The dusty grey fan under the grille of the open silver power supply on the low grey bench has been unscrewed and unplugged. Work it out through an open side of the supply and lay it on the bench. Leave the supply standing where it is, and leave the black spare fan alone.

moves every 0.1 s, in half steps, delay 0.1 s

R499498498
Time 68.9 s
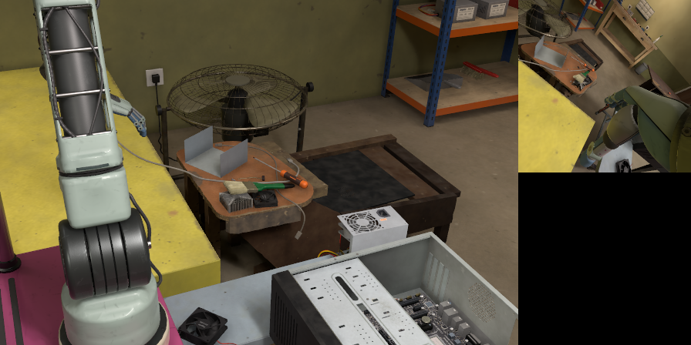C531 R422670583500600499591500541081t513490603i518589604m503590605r489590602l476588586e426551499

hold
R500498500i501500500r500491501l500498501
Rm501500500r500464495l502480506
Ri502500500m502500500r502446473l505455497
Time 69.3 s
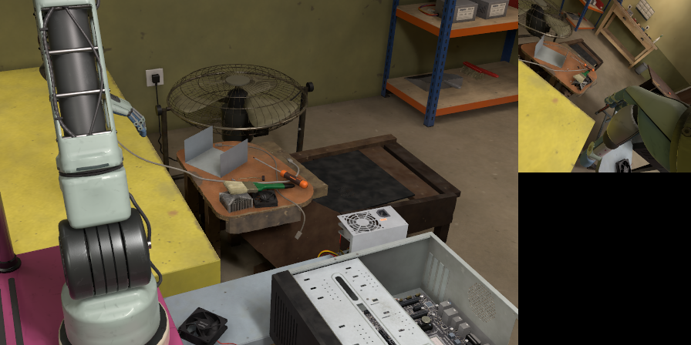C531 R422670583500600499591500541081t513490603i518589604m503590605r489588602l476587586e426551499

Rr502455456l506448474
Rl504465460
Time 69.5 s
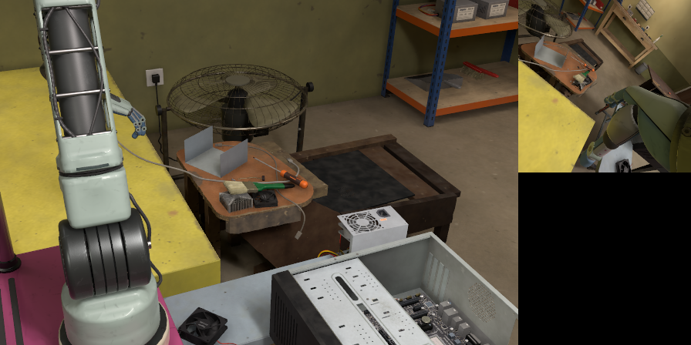C531 R422670583500600499591500541081t513490603i519589604m505590605r490544589l479556590e426551499

hold
Rl500499486
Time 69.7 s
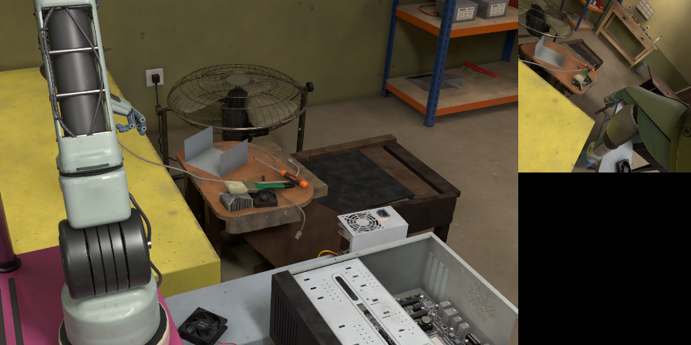C531 R423670583500600499591500541081t513490603i520589604m505590605r491533561l482532559e426551499

Rr500500498l501500498
R503500497498498499500r500500498l501500498
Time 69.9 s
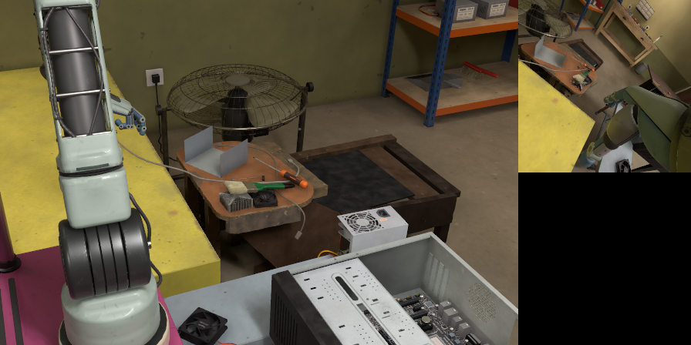C531 R423670583500600499591500541081t513489603i520589604m505590605r491533559l482532552e426551499

R511504497494496498500
R521508498488490497500r500500498
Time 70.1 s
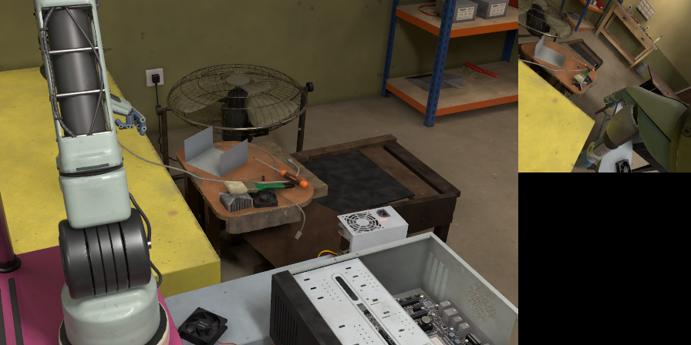C531 R423670583500600499591500541081t513489603i520589604m505590605r491533559l482532552e426551499

R532514498483486493500l500500499
R540518496477482492500
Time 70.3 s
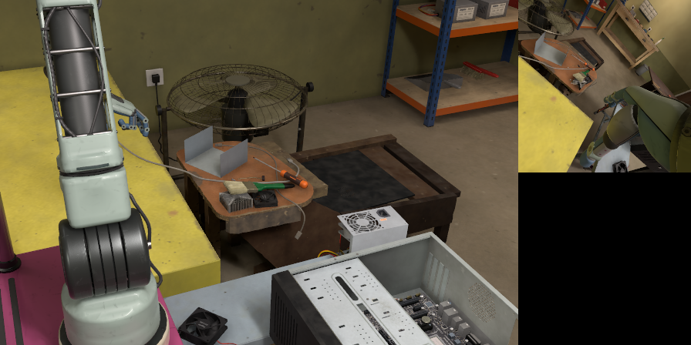C531 R425671583501600495590501544081t513489603i520589604m505590605r491533557l483532551e427552500

R547522496475480493500r500500499
R549522497473478493500
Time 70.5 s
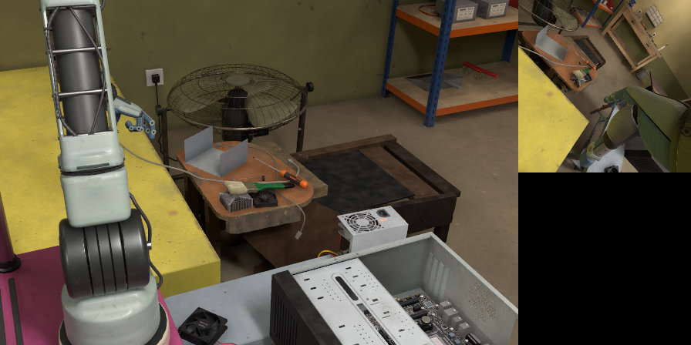C531 R430674583505599487587502550081t513489603i520589604m505590605r491533557l482532550e428552502

R551524495473476493500t500501500i500499500m500499500r500501499
R551524495473476493500t500503501i500497501m500498500r500501499l500501500
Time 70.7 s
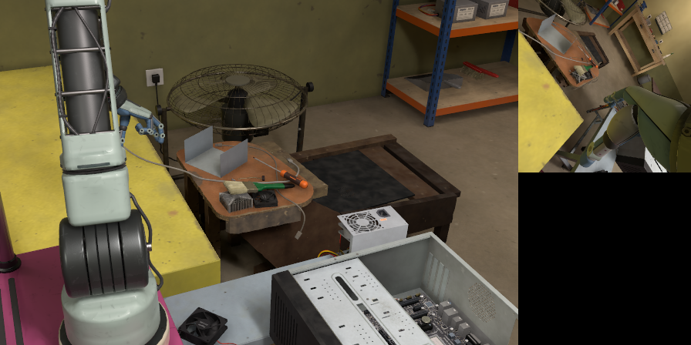C531 R437677582510596475581507558081t513489603i520589604m505590605r491533556l482532550e431554506

R551524495471476492500t500509503i500494502m500495501r500501498l500501499
R549524495471476492500t500506502i500496501m500498500r500500499l500501500
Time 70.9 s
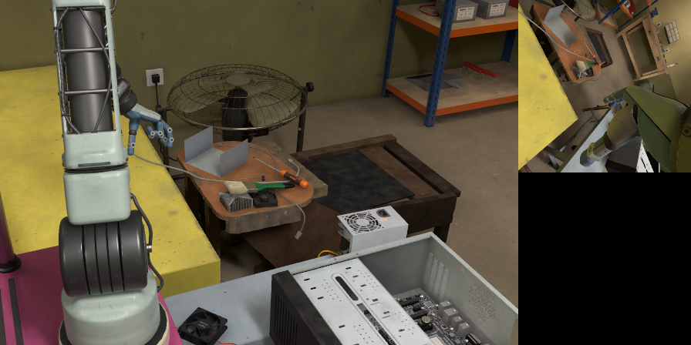C531 R441679581514594468577510563081t513491603i520588605m505589605r492534556l482532550e432555508

R549524495473478493500t500501500i500499500
R549524495474478495500t500502501i500501500m500499500
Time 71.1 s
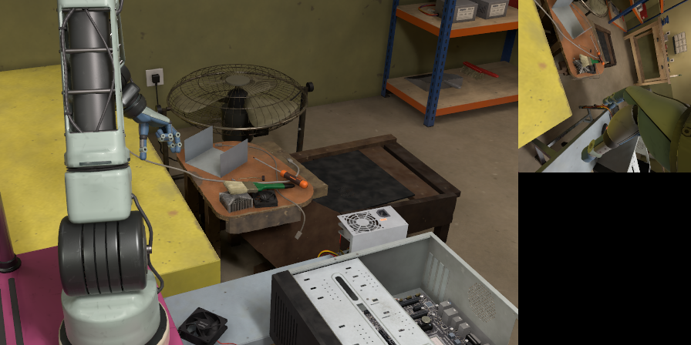C531 R447682581520589460571515569077t513496605i520584606m505586606r492534555l482533550e434557511

R549526495472478495500t500515502i500495502m500493501r500500499l500500499
R549526495472476495500t500502500i500497500m500495500r500500501l500499500
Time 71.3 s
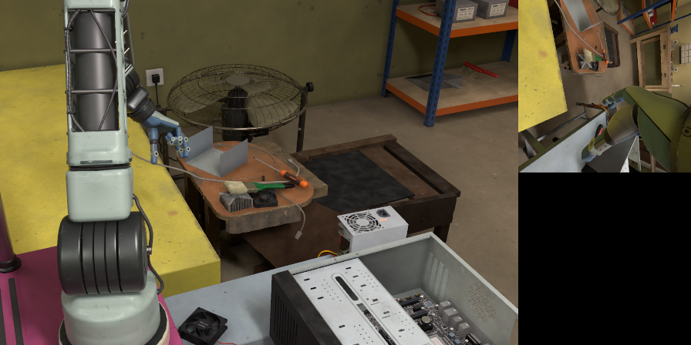C531 R454685580527583451564522573078t513496605i520585605m505586606r492534555l482533550e437559516

R551528495472476495500t500506501i500496501m500496500r500501500
R550526493472476495500t500517500i499491501m500491499r500501498l500500499
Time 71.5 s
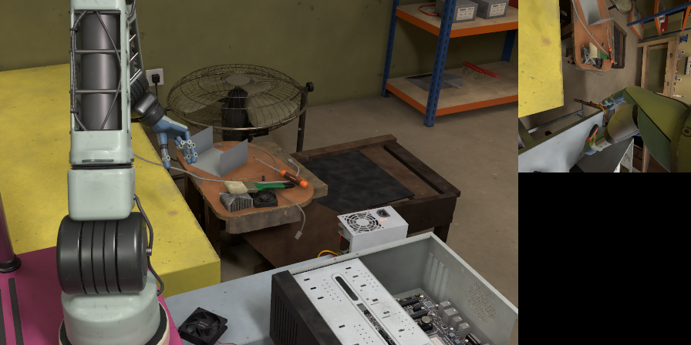C531 R458687580532578447559527576065t513504607i520581607m505582606r492534555l482533549e438560518

R550526493472478495500t500498499i500499499m500500499r500500501l501500500
R550526493472478495500t500507500i500496500m500494500r500499500l501500499
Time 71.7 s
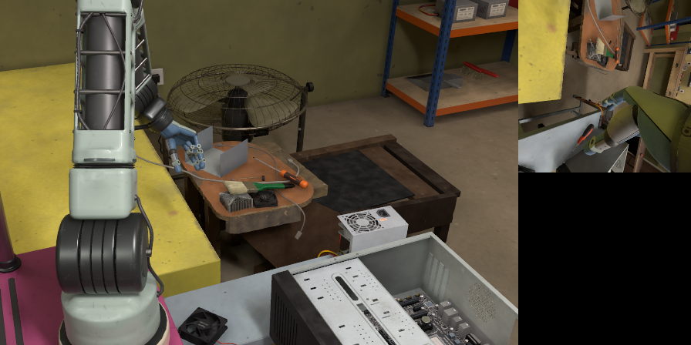C531 R464690579539572442553535577062t513505607i520579607m505580606r492534555l482533550e441563521

R550528493472476497500t500487498i501505498m500501500r500499502l500500501
R549526495472476497500t500494498i501500499m500498500l500500501
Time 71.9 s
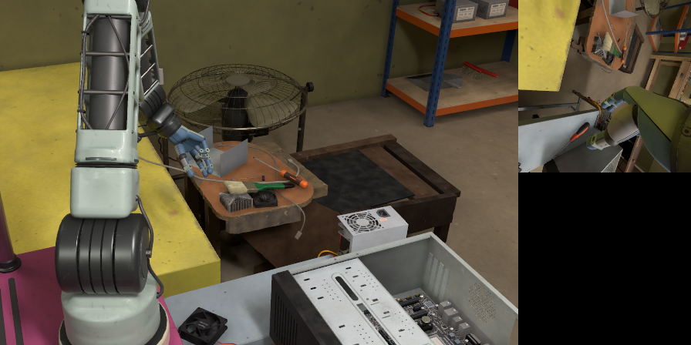C531 R471694578547562437545544578057t513508606i519577606m505577605r492534555l482533549e444567527

R547524494472478495500i500500499m500499500
R550526491472478497500t500499499i500497500m500497500
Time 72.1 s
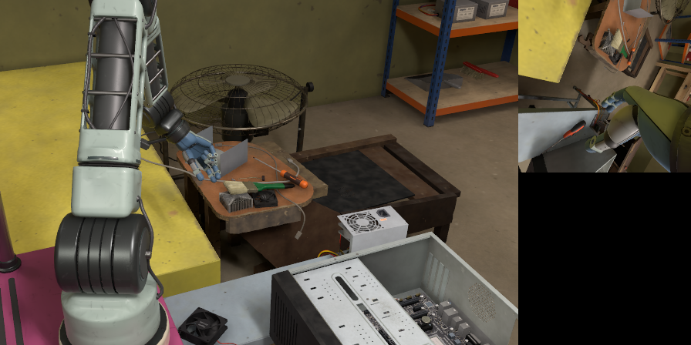C531 R476696578551557436541550577062t513503606i520578606m505576605r492533555l482533550e445568528

R550526491472476497500t500503500i500496500m500497500
R548526490472478497500t500505500i500496500m500496500
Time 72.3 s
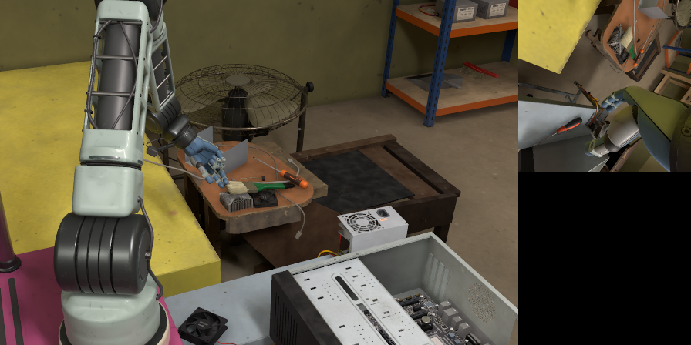C531 R483700577559547435533559573061t513502605i520576606m505575605r492533556l482533550e449573533

R548526492472478497500i500496500m500497500
R550526493472478497500t500504500i500496500m500496500
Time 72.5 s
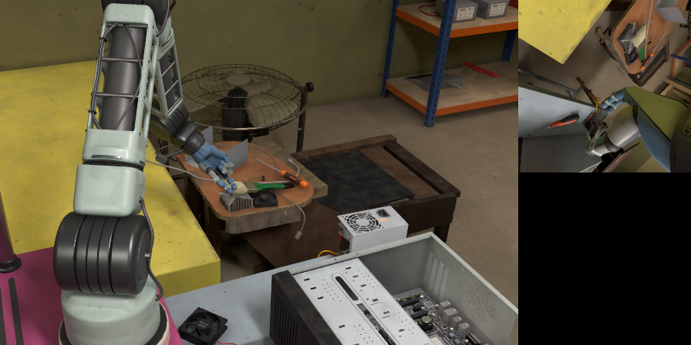C531 R489703576565539435528567569056t513505605i520573605m505573605r492533556l482533550e451576536

R548526492472478497500t500505500
R548526490470476496500t501520498i499491499m500490498r500500498l500500498
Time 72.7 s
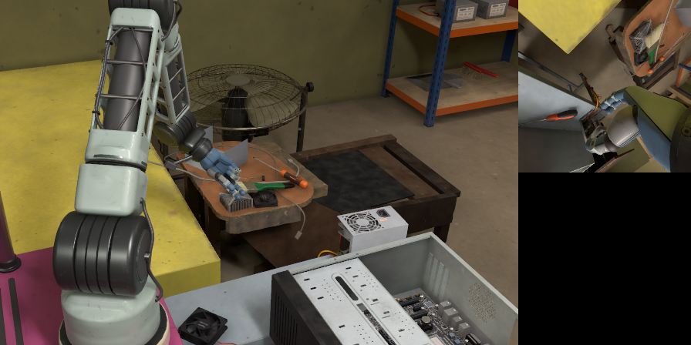C531 R494705575571531437524573564052t513507605i520571606m505571605r492533556l482533550e453579539

R548524490469478498500t500503500i500497500m500497500r500501500l501500500
R548524490471478498500t500506500i500496500m500496500l501500500
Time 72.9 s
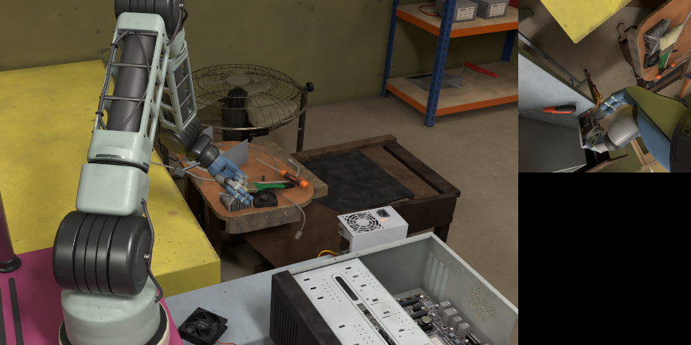C531 R498708575576525440520578559045t513511605i520569605m505568605r492533556l482533550e454581540

R548524490472478497500t499495500i501500500m500502501r500500501l500500501
R550526491470478496500
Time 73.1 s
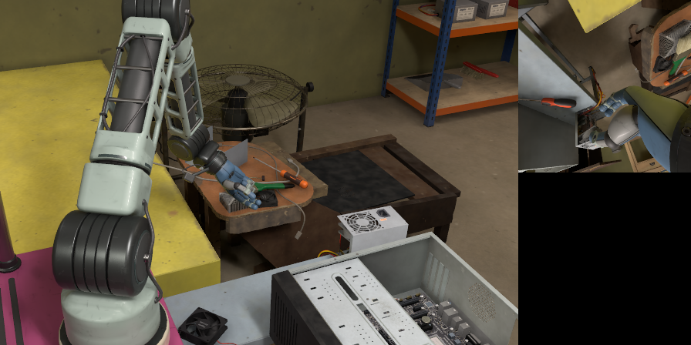C531 R505711574582516445515586549038t513515605i520566605m505565605r492534556l483533550e458586544

R550524491469478498500t500497500
R548522490471480498500
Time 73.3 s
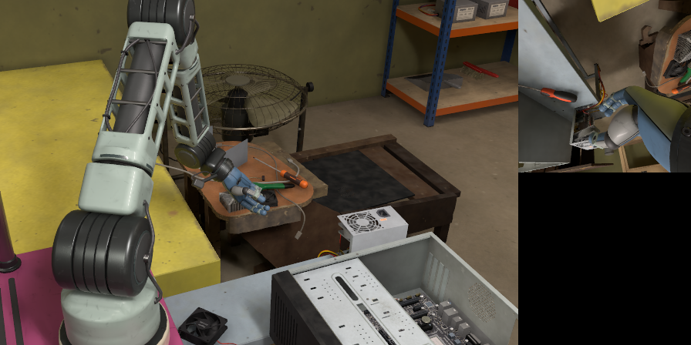C531 R510713573586511449514590542039t513514604i520566605m505566605r492534556l482533550e459588545

R549522488471480498500
R549522488470478496500
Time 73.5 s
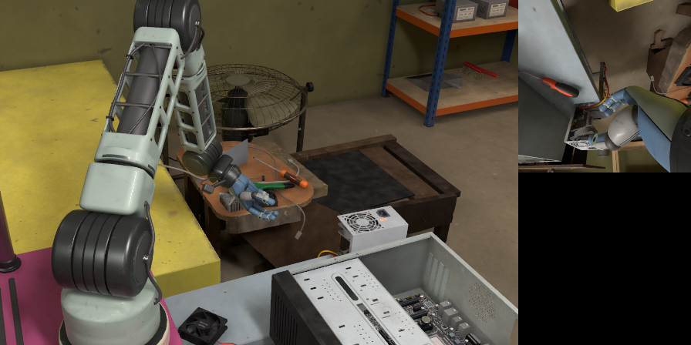C531 R515716573589505455511594533041t513513604i520566605m505566605r492534556l482533550e461592548

R546522490470478496500
R546522492469480498500
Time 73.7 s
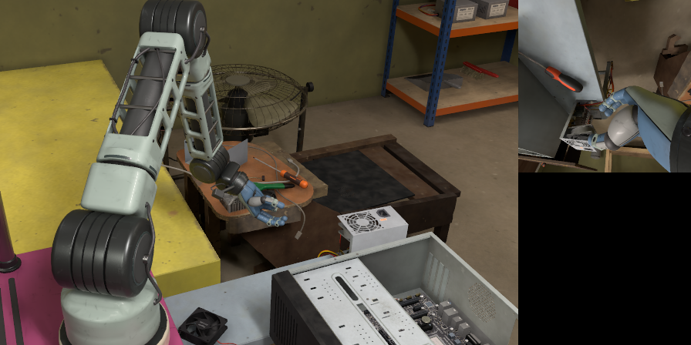C531 R521718572593499463510597522041t513513604i520566605m505566605r492534556l482533550e463595550

R550520491469480498500
R548520490470480496500
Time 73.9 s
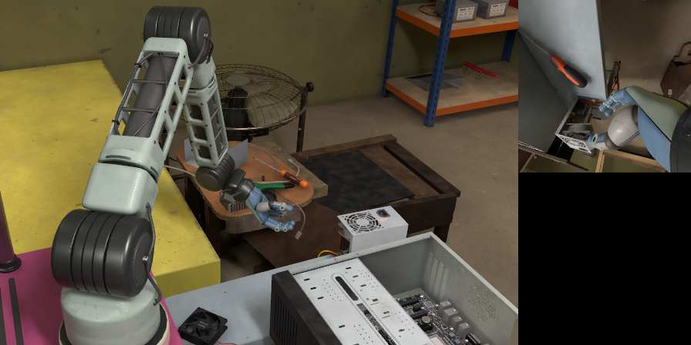C531 R528722571596493472510599509041t513513604i520566605m505566605r492534556l482533550e466601552

R549520488470480496500
R544518489472480497500
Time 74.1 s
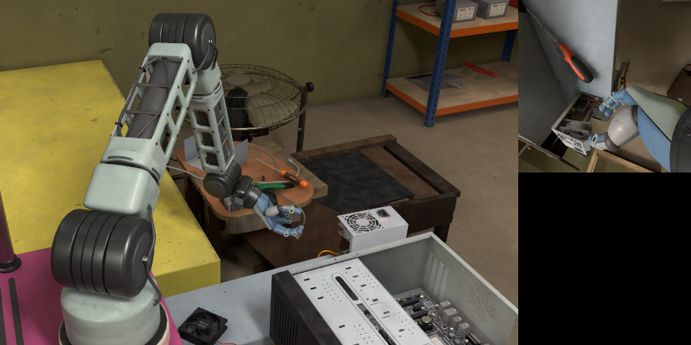C531 R533724570597489481511599498041t513513604i520566605m505566605r492534556l482533550e468605554

R539514492476484498500
R531510494480488497500
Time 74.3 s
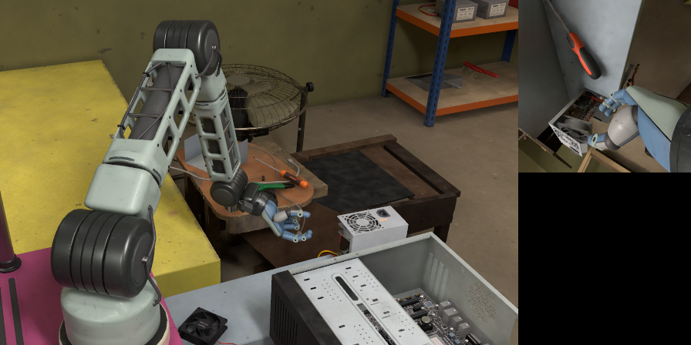C531 R538726570598486489513599489041t513513604i520566605m505566605r492534556l482533550e470608555

R520506495486490498500
R511502497492494500500
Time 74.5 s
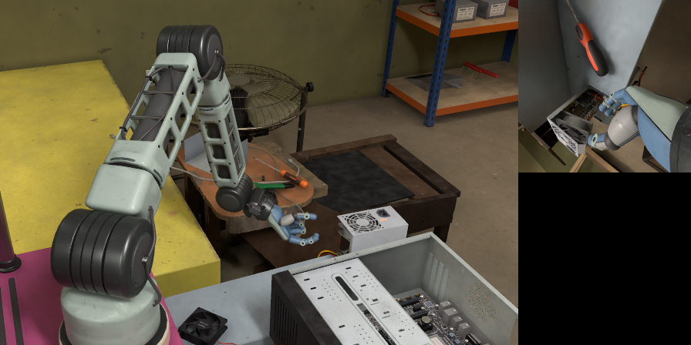C531 R541727570599485493514598484041t513513604i520566605m505566605r492534556l482533550e470609556

hold
R501498498
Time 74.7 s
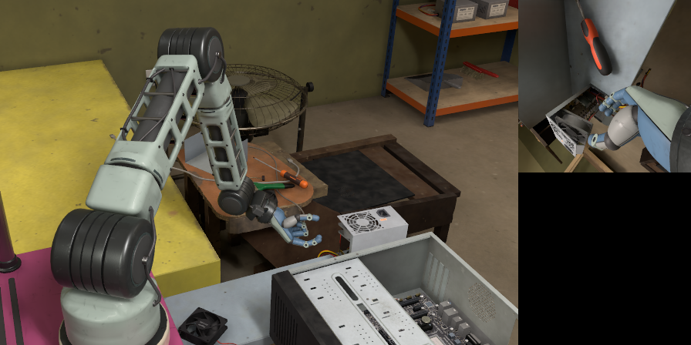C531 R543728570599485496514597480041t513513604i520566605m505566605r492534556l482533550e471610556

hold
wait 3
R499494498
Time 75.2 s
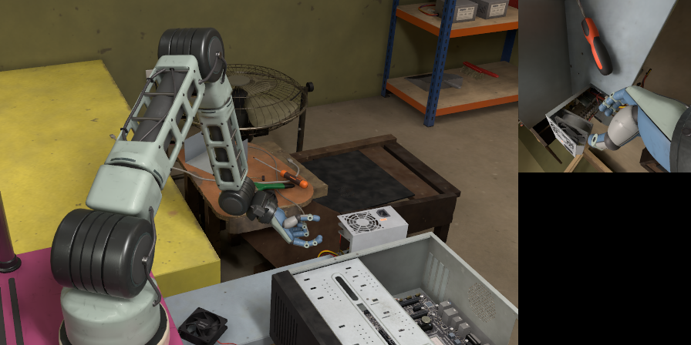C531 R543728569599485496514597481041t513513604i520566605m505566605r492534556l482533550e471610556

hold
hold
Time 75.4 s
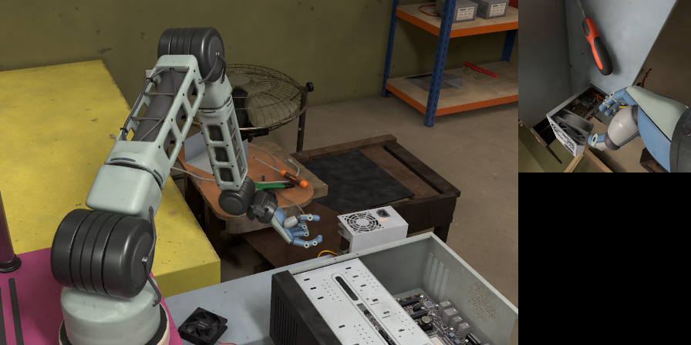C531 R543727569599485496514597481041t513513604i520566605m505566605r492534556l482533550e471610556

hold
R511498499
R521498499
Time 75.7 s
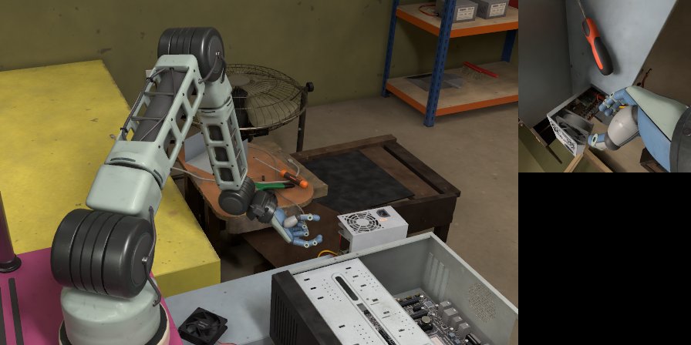C531 R543727569599485496514597481041t513513604i520566605m505566605r492534556l482533550e471610556

R532500498
R536500497498500499500
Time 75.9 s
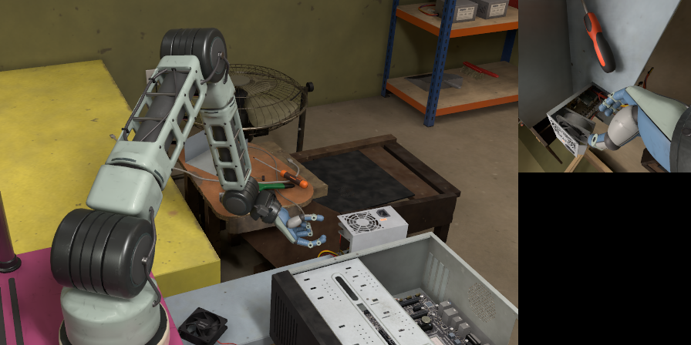C531 R547728569599485496514597480041t513513604i520566605m505566605r492534556l482533550e473611556

R536498497
R532496498
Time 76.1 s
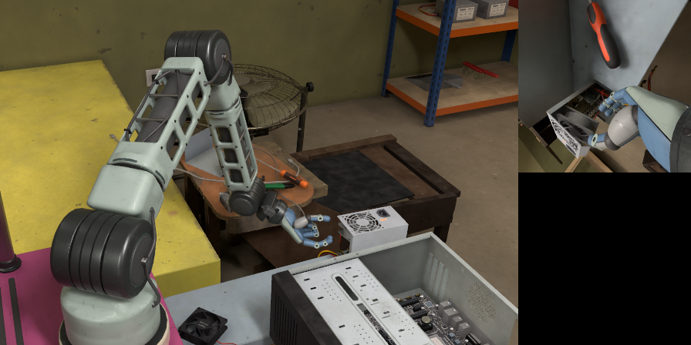C531 R551728569599484496515597480041t513513604i520566605m505566605r492534556l482533550e475612555

R526496497
R521496498
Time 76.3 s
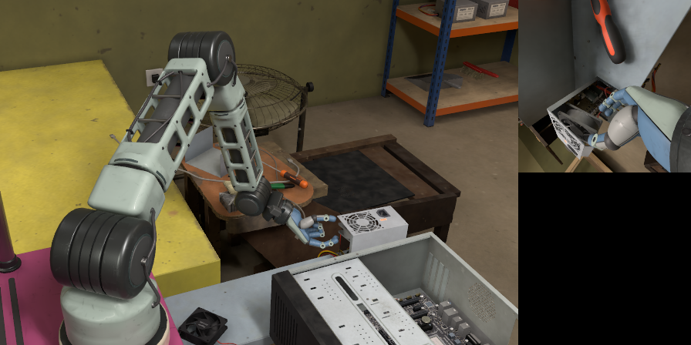C531 R554728569599484496515597480041t513513604i520566605m505566605r492534556l482533550e477612555

R519494497
R517494498t500503500i500497500m500496500
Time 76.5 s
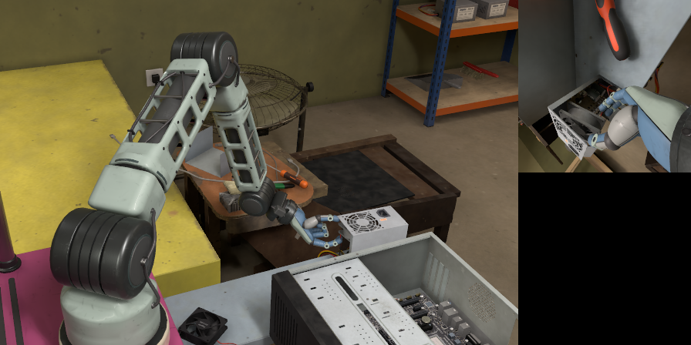C531 R556727569599484496515597480041t513513604i520566605m505566605r492534556l482533550e478612555

R511496499t500507499i499497500m500497499r500500499l500500499
R502496499t501515497i499493499m500493498r500500497l501500498
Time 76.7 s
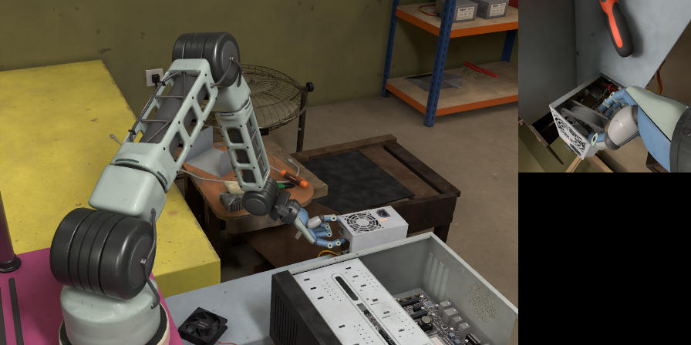C531 R558727569599484496515597480036t513515604i520564605m505564605r492534556l482533550e479612554

R498494499t502522495i499489498m500490497
Rt502523493i499487498m500488497l501500498
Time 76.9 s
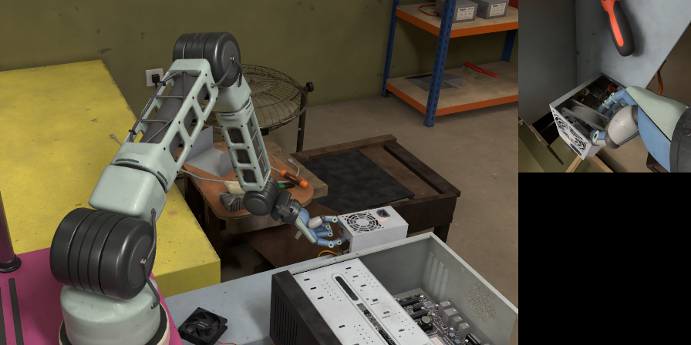C531 R558727569599484496515597480023t513525603i520560604m505560604r492534554l482533549e478612554

R498496499t502519494i499489498m500490498r500500498l501500498
Rt501518493i499488497m500489497r500500498
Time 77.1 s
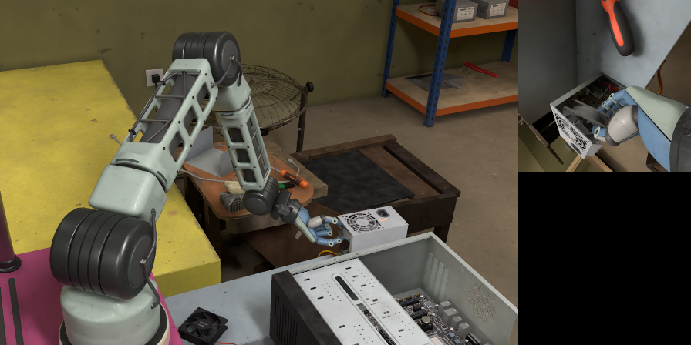C531 R558727569599484496515597480020t514526603i520559605m505558604r492533553l483533548e478611554

Rt501519493i499488497r500500498l500500498
Rt502520493i499487497m499488497r500500498l500500498
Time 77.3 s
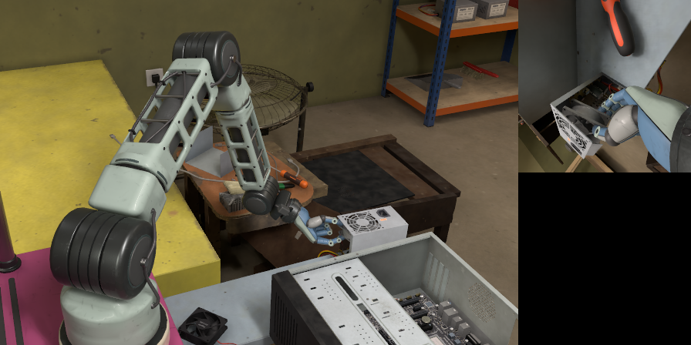C531 R557726569599484496514597480019t514526603i520558605m505558604r492533552l483533547e478611554

Rt502521492m499488496r500500498
Rt502522492i498486497m499487496r500500498l500500498
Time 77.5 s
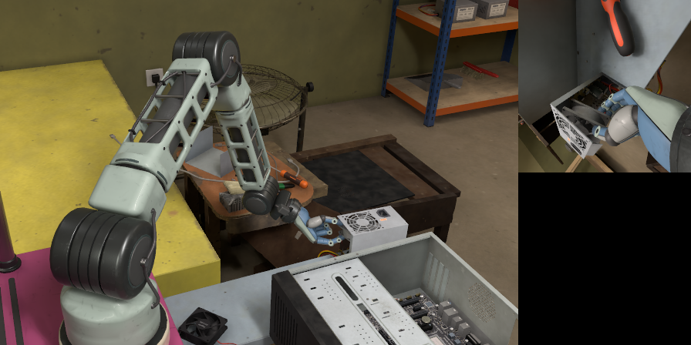C531 R557726569599484496514597480019t514526603i520558605m505557605r492533550l482533545e478611554

hold
hold
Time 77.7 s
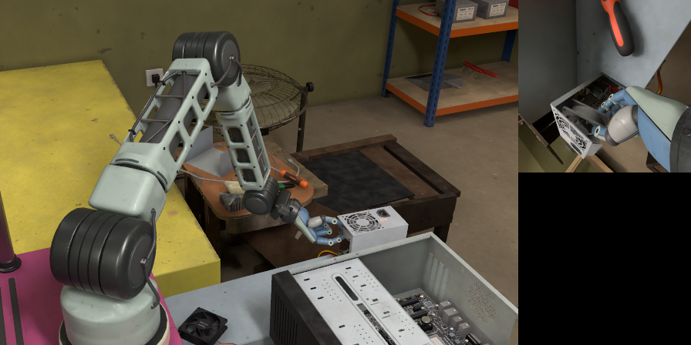C531 R557726569599484496514597480019t514526603i520557605m505557605r492533549l482533544e478611554

Rt502524491i499486496m500487496r500501499l500501499
hold
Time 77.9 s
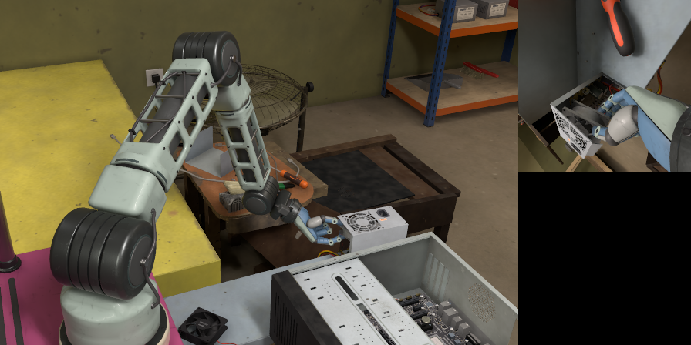C531 R557726569599484496514597480019t514525604i520557606m505557605r492533549l482533544e478611554

R494496507
R487496517t502525490i498485495m500486495r500501499l500501499
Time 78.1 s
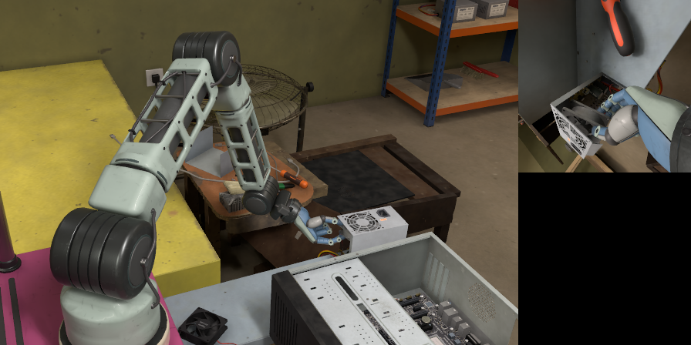C531 R557726570599484496514597480019t514525604i520557606m505557605r492534548l482534544e478611554

R475496516
R462496510
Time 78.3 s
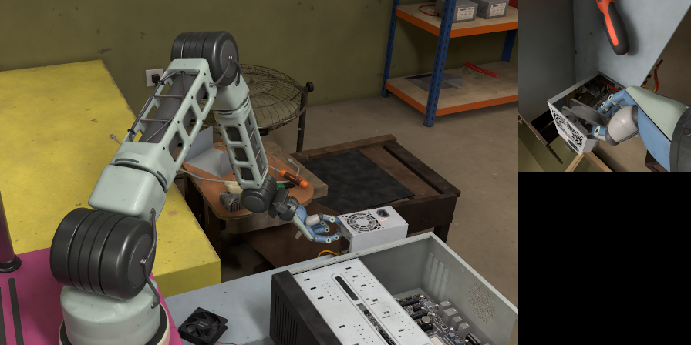C531 R555726572599485496514597480019t514525604i520557605m506556605r492535548l482534543e477611555

R447496504500502500500
R436498499502504501500r499501499l500501500
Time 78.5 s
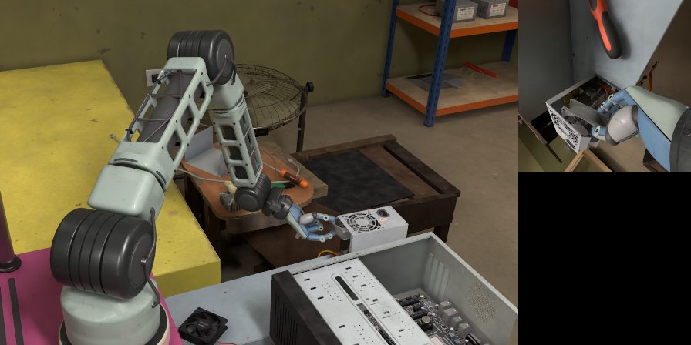C531 R549726572599485496514597479019t514525604i520557605m506556605r492535548l482534543e474611555

R428498497502508501500
R422496497504514499500
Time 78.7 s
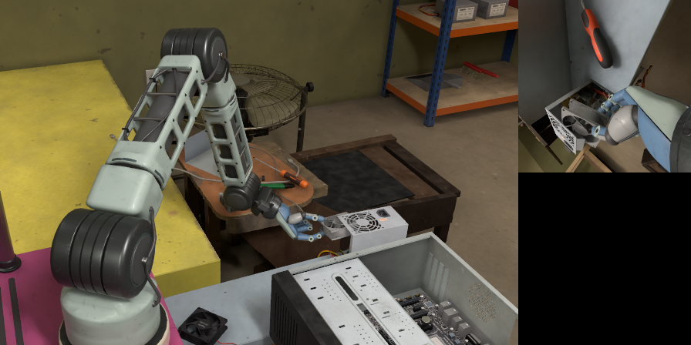C531 R544726572599485494513597480019t514525604i520557605m506556605r492535547l482535543e472610555

R431496496506524500500
R443496497508530500500
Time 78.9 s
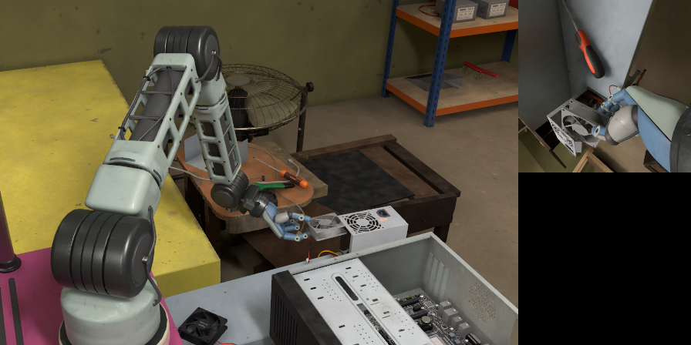C531 R534726571598485485512598481019t514525604i520557605m506556605r491536547l482535543e467609556

R454498496508534500500
R461498498508534502500
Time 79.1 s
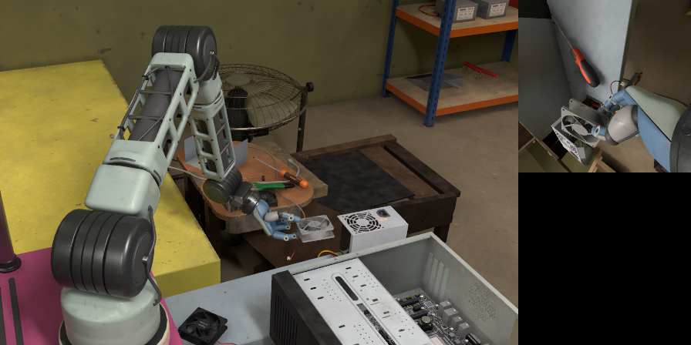C531 R528726570595486472509598483019t514525604i520557605m506556605r491536547l482535543e467609556

R468496497508536502500
R469496498508536500500
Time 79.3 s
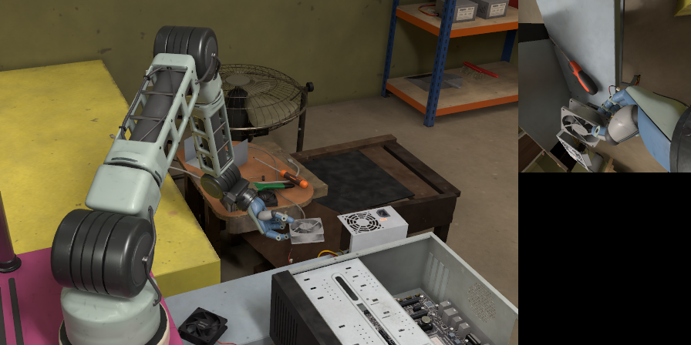C531 R525726570592488463506599484019t514525604i520557605m506556605r491536547l482535543e468610556

R470500496508536500500
R471504494510536501500
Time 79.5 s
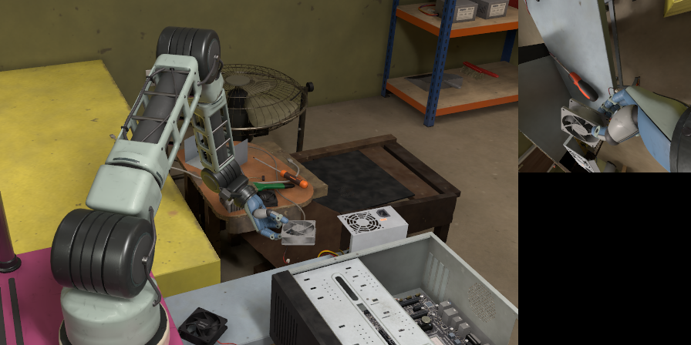C531 R521726569584490447504599487019t514525604i520557605m506556605r491536547l482535543e470611556

R469512492510536501500
R466522487508534500500
